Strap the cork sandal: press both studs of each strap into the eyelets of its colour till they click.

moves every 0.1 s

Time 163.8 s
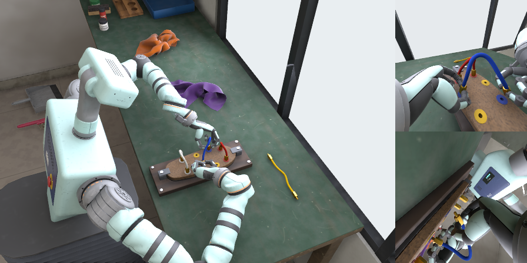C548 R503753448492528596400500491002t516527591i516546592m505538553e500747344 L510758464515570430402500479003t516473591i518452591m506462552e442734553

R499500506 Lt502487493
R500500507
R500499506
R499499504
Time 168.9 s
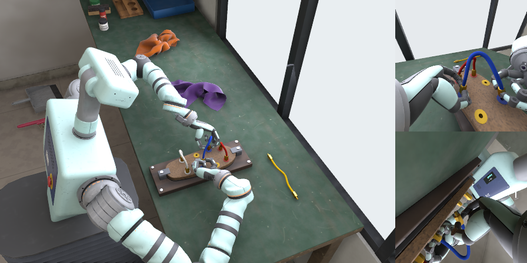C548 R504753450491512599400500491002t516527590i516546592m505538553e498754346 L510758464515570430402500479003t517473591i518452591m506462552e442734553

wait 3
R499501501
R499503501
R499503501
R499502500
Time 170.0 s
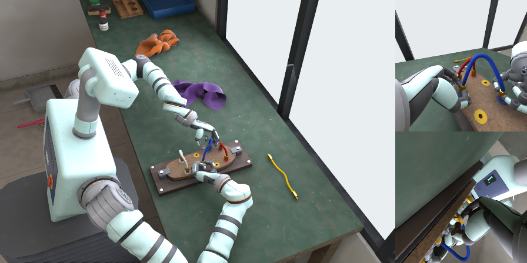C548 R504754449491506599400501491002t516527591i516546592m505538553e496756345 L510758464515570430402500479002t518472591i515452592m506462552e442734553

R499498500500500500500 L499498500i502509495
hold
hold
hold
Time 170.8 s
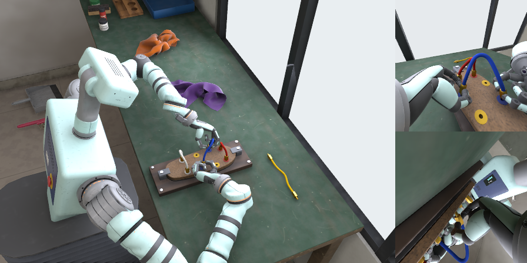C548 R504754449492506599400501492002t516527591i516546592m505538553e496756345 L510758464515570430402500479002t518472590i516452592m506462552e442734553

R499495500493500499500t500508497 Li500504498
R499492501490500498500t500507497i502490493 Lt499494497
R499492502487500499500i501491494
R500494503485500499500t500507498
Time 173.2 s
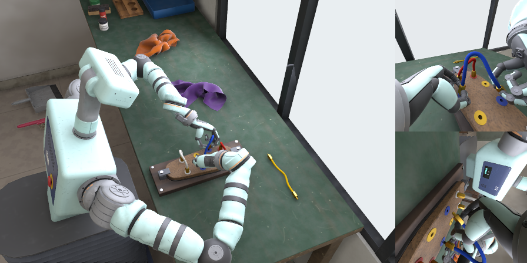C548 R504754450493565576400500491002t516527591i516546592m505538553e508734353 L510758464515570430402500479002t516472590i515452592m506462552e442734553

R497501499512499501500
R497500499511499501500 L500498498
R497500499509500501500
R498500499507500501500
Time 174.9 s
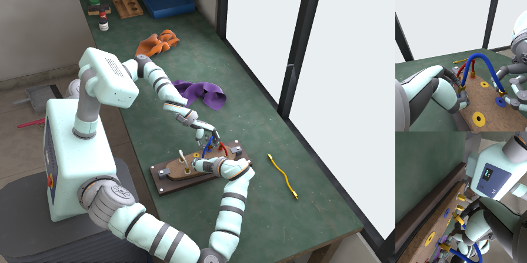C548 R503753449492553584400500491002t515527591i515546592m505538553e505738349 L511757463515570430402500479002t514472590i515452592m506462552e443734552

hold
hold
hold
Rt500507498 L499496500502500499500
L499494500504500499500
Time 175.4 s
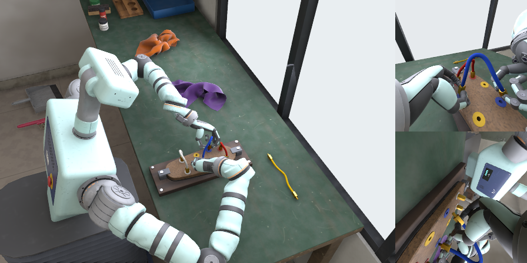C548 R503753449492553584400499491003t515526591i516546592m505538553e505738349 L511757463515570431402500479002t514472590i515452592m506462552e443733552

Ri501493496 L498492499506500500500
L498491499508500500500
L498489499510500499500
L498488498512500499500
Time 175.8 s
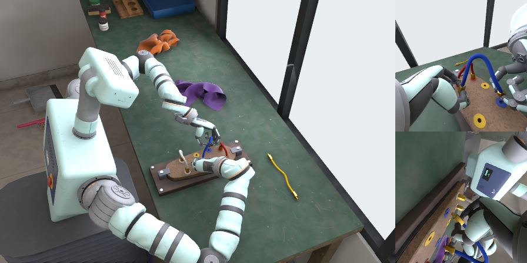C548 R503753449492553584400499491003t515526591i515546592m505538553e505738349 L510754463516578440402504479002t514472590i515452592m506462552e446726551

L498488497512500499500i502507496
L498488496511500499500t501492497i502509495
L498488496511500499500t501493497i502508496
L498489497511500500500i501507496
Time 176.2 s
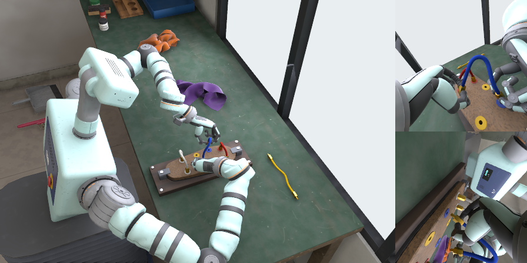C548 R503753449492553584400499491003t515526591i515546592m505538553e505738349 L510750462517587454402509480002t514472590i516452592m506462552e450716547

L498491497509500500500t501492496i501508495
L498492497507500499500t501491496i500510494
L498494498504500499500t501494498i500506497
L498496499502500500500
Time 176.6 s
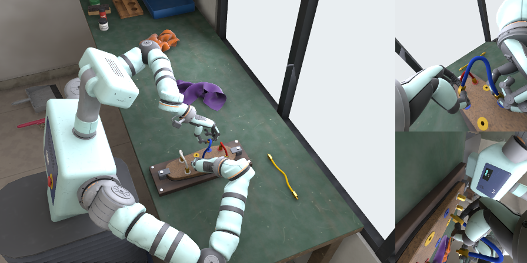C548 R503753449492553584400499491003t515526591i515546592m505538553e505738349 L510747462518591464402512481003t514472590i515452592m506462552e453710544

hold
L499498500501500500500
hold
hold
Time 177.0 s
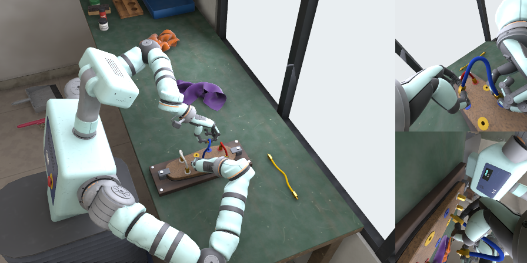C548 R503753449492553584400499491003t515526591i515546592m505538553e505738349 L510747462518592465402512481003t514472590i516452592m506462552e453709543

hold
R499502501t501511495i502490493
R498505502t501513494i503488492
R498505502
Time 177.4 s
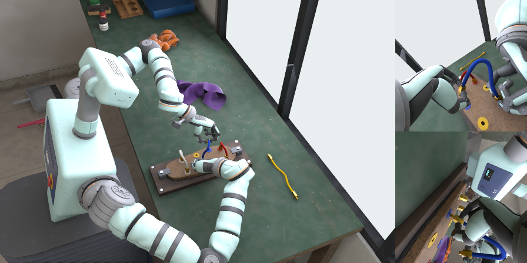C548 R503755449492553584400500491002t515527590i516546592m505538553e505738349 L510747462518592465402512481003t514472590i516452592m506462552e453709543

R499504500
R499502498502500500500
R498500496505500500500
R499500496507500500500
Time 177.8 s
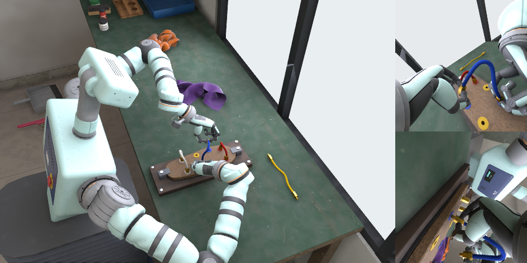C548 R503756448492549587400500491002t514527590i516546592m505538553e504740347 L510747462518592465402512482003t514472590i516452592m506462552e453709543

R500500496508500500500
R499500496507500501500
R499500497506500501500
hold
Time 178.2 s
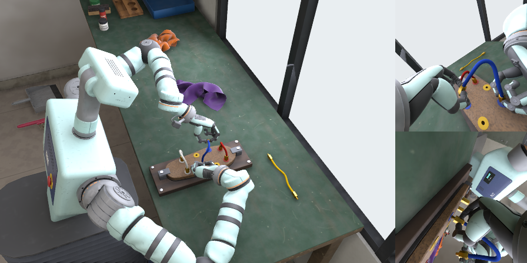C548 R503756448492540591400500491002t513527590i515546592m505538553e502743345 L510747462518592465402512481003t514472590i516452592m506462552e453709543

hold
hold
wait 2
R500502498t504518491i504483488
R500504498t505522487i505480484
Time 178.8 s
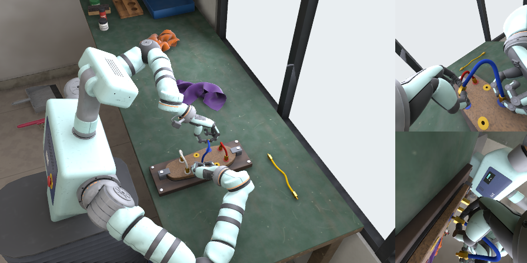C548 R503756447492540591400500491001t513528590i515546592m505538553e501743345 L509747462518592465402512481003t514472591i516452592m506462552e453709543

R500505499i505479483
R500505499
R500506499
R501507499
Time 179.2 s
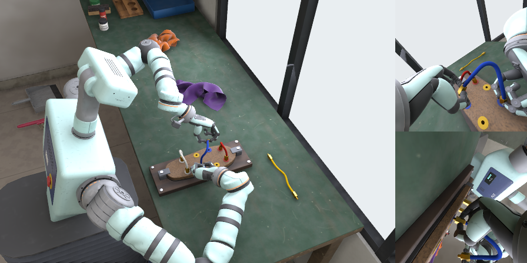C548 R503757447492540591400500491000t511529589i515547592m505538553e501744345 L509747462518592465402512482003t514473591i516452592m506462552e453709543

R501508499
R501508499500500500500
R502507499
hold
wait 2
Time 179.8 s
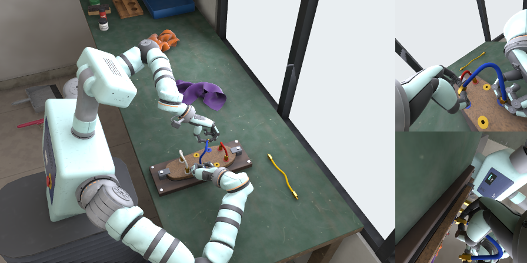C548 R502758447491540591400500491000t509530589i515547592m505538553e501744345 L509747462518592465402512482003t514473591i516452592m506462552e453710543

hold
R502509499
R502510499
R502510499
hold
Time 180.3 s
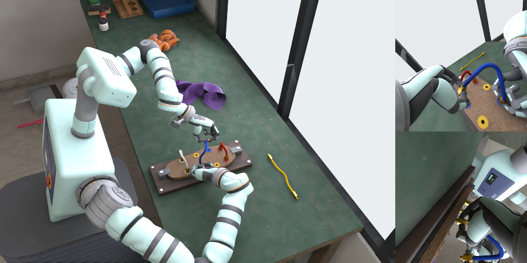C548 R502759447491540591400500491000t508530588i515547592m505538553e501745345 L509747462518592465402512482003t514473591i516452592m506462552e453710543

hold
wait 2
R501504500t506510496i503488493
R499500500t501500500i500499500 Lt503494497i501507496
Rt500499500i500501500
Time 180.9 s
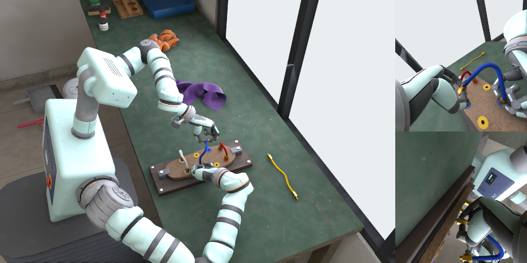C548 R502759447492540591400500491000t507530589i515547592m505538553e501744345 L509747462518592465402512482003t514473591i516452592m506462552e453710543

R499501500t500499500
R498499499t501498500i500501499
R498496498t501497500i500501499
R499494494t503493502i499507499m500499503
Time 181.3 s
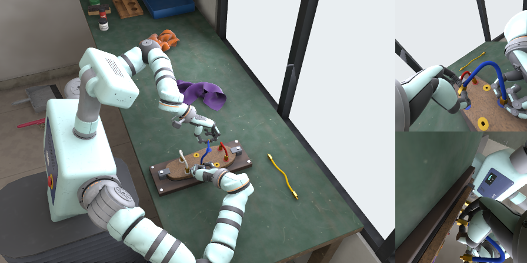C548 R503758447492540591400500491004t506527588i515550592m505538553e501744344 L510747462518592465402512482003t515473590i516452591m506462552e453709543

R499492492t506495501i499505499m500499505
R499492493t507490502i499508500m500500505
R499495496t506493501m500500505
R499498498t503497500m500500505
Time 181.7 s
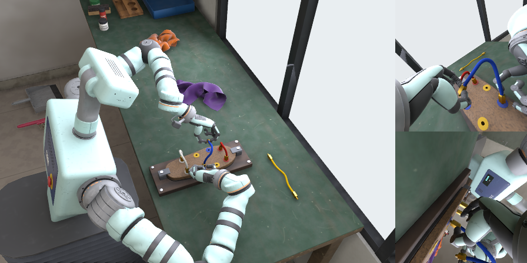C548 R503756444492540591400500491015t512519590i514557592m505537558e500742342 L510746462518592465402512482003t516473590i516452591m506462552e453709543

Rt501503500i500501500
hold
hold
hold
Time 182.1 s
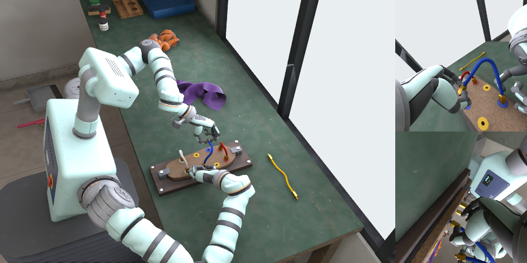C548 R503756444491540591400500491015t514520591i514559592m505537562e500742342 L510747462518592465402512481003t516473590i516452591m506462552e453709543

R499498501499500500500t500502500i500497500
R500498502498500499500t500502499i500498499
R501497503495500499500t501509497i502491496m500500499
R501496504491500499500t500503500i500498500m500500501
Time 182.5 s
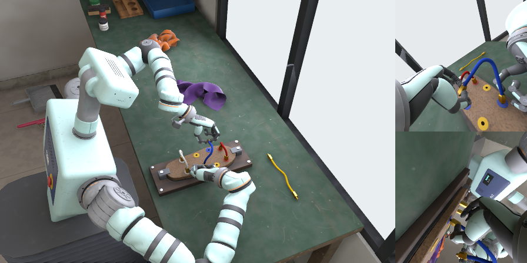C548 R504756444492545589400500491008t515525589i515553590m505537562e501741343 L510747462518592465402512481003t516473590i516452591m506462552e453709543

R502496505490500499500t500505498i501494498m500500499
R502496505490500499500t501511496i502489496m500500497
R501496504493500499500t502514494i503486493m500500497
R500497502496500499500t500496502i499505503m500500502
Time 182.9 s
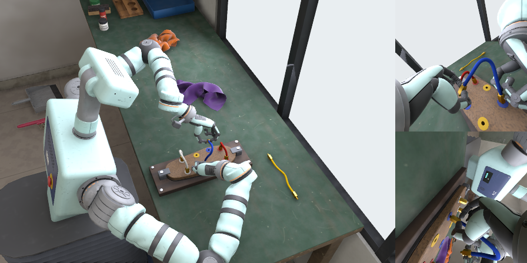C548 R505755446492555583400500491002t516529589i518550590m505537559e504737347 L510747462518592465402512481003t516473590i516452591m506462552e453709543

Rt499495502i498506502
Rt499494502i496507503
Rt499497501i497503501
Rt500504500i500495500
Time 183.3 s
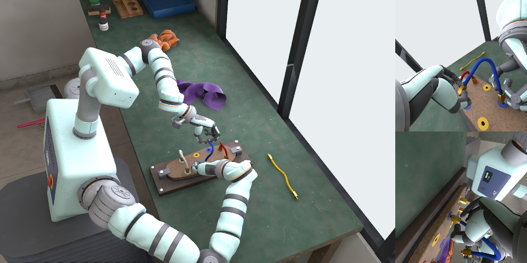C548 R505755446492556582400500491010t514524591i514556592m505537563e505736347 L510747462518592465402512481003t516473590i516452591m506462552e453709543

hold
Ri501494499
Ri501494500
Ri500499500
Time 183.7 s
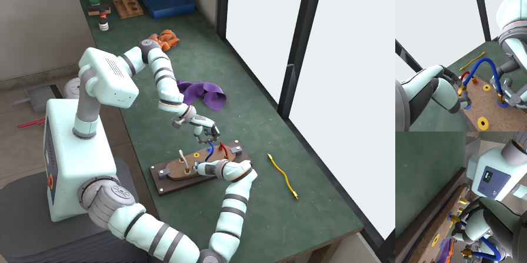C548 R505755446492556582400500491002t515528591i515549593m505537563e505736347 L510747462518592465402512481003t516473590i516452591m506462552e453709543

Rt500504497i501493496m500500499
Rt502513492i503486490m500500497
Rt503519487i505481485
Rt503521486i505479485m500500497
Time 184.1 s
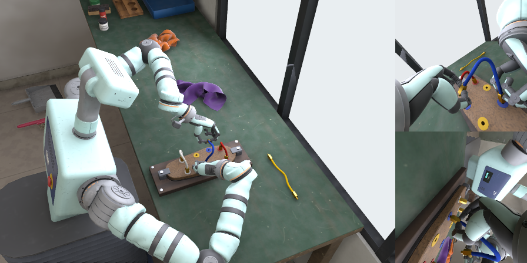C548 R505755446492556582400500491002t515528590i515549591m505537560e505736347 L510747462518592465402512481003t516473590i516452591m506462552e453709543

R498499501m500500497
R497499502
R496500504t504522485i505479485m500500497
R496502504t504523484
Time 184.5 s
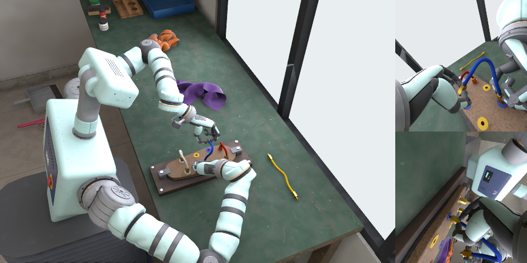C548 R504755446492556582400500491002t513527591i515547591m505537557e505737348 L510747461518592465402512482003t516473590i516452591m506462552e453709543

R497504503
R497505502i505479484m500500498
R498506502 Lt499493497i500506497
R498507501
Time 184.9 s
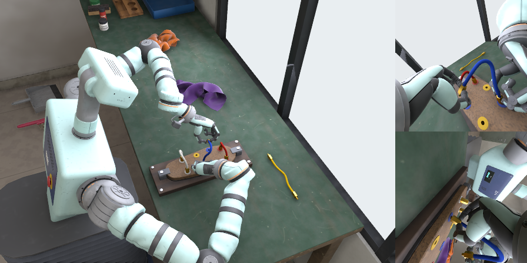C548 R504756447493556583400501491002t512527591i515547592m505537555e505737348 L509747462518592465402512482003t516473590i516452591m506462552e453709543

R499508501t506524484m500501498
R499507501
R499508502
R500509502
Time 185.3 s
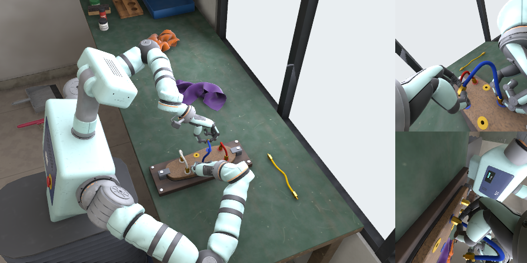C548 R503757447493556583400501491002t510528591i515548592m505538553e505738348 L509747461518592465402512482003t514473590i515452592m506462552e453709543

hold
hold
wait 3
R499503502t508521487i505480486m500500501
R499500501t506512494i502490493m500499504
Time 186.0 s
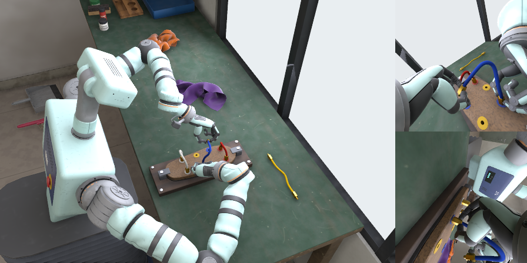C548 R503757446493556582400500491002t509528591i515548592m505538553e505738347 L509747462518592465402512482003t514473590i515452592m506462552e453710543

R499500501t505500499i500502498m500499507
Rt505496501i499507500m500501506
R498498499t505495501i499508500m500500506
R498496496t505495501m500499503
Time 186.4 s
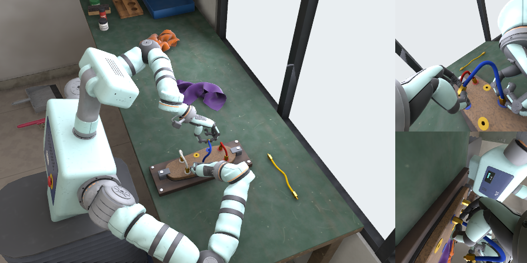C548 R503757446492556582400500491008t513525591i515553592m505537560e504738347 L510747462518592465402512481003t514473590i515452592m506462552e453709543

R499491491i500502500m500499502
R500487486t500498499i500502500
R500483485t499497500i500503500
R501482486t498498500
